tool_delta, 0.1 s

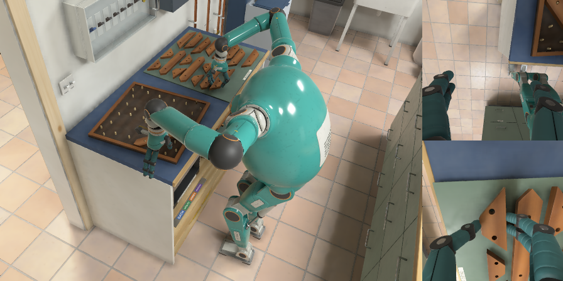R 108 1166 1568, -1 100 1, -90 -1 43, 38, tips 0 -27 145, 12 28 147, -12 29 147. L -124 985 856, 0 100 1, 43 -1 90, 126, tips 0 75 145, 12 -74 147, -12 -74 147. Base. Camera 1209, 4 71 70, 100 -6 0

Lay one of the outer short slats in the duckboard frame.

R535503478500500481485t500519493i500483495m500484496 L500500500 B500500500
